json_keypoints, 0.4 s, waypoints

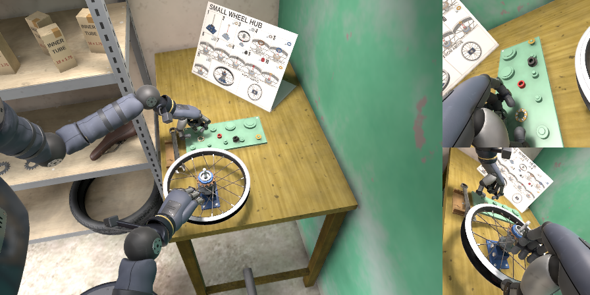R 404 165 115, 18 29 -94, 50 80 34, 40, tips 15 20 124, 21 75 125, 4 74 126, -12 75 122, -27 77 109. L 467 481 39, 8 -17 -98, -95 -30 -2, 19, tips 17 -23 107, 17 -71 108, 6 -44 74, -10 -40 66, -21 -39 59. Base. Camera 475 -289 897, 6 63 -77, 98 -17 -6
{"right": {"points": [382.2, 130.0, 227.9, 388.7, 140.9, 104.8, 418.8, 188.5, 125.2], "thumb": [14.8, 19.6, 124.0], "index": [20.9, 74.6, 125.3], "middle": [3.9, 74.2, 125.5], "ring": [-12.4, 75.0, 121.5], "little": [-27.1, 76.9, 109.1]}, "left": {"points": [458.1, 501.7, 157.2, 448.5, 475.5, 38.8, 486.1, 487.4, 39.7], "thumb": [17.1, -22.9, 106.7], "index": [17.3, -71.0, 108.0], "middle": [6.5, -43.6, 73.9], "ring": [-9.8, -40.3, 65.8], "little": [-21.2, -38.9, 59.4]}, "base": [0.0, 0.0, 0.000]}

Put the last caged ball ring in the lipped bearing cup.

{"right": {"points": [382.2, 129.9, 227.9, 388.6, 140.7, 104.8, 418.9, 188.6, 125.3], "thumb": [14.9, 18.7, 124.3], "index": [20.9, 74.8, 125.2], "middle": [4.0, 74.0, 125.2], "ring": [-12.3, 74.4, 121.5], "little": [-27.1, 77.1, 109.0]}, "left": {"points": [473.7, 507.7, 125.7, 464.1, 481.6, 7.3, 501.6, 493.5, 8.2], "thumb": [17.0, -23.0, 106.6], "index": [17.3, -71.1, 108.0], "middle": [6.5, -43.7, 73.8], "ring": [-9.9, -39.7, 65.4], "little": [-20.7, -39.0, 58.9]}}
